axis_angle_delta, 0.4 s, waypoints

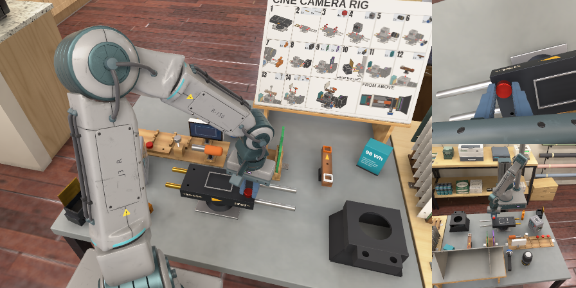R 392 -151 114, 0 0 -100, 16 99 0, 24. Base. Camera -112 -196 795, 68 18 -71, 23 -97 -2

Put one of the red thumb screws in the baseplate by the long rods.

position: -0.1 0.1 -0.2; rotation: 0.23 0.45 -0.86 0.9; gripper: 3.9
base: 0.0 0.0 0.0
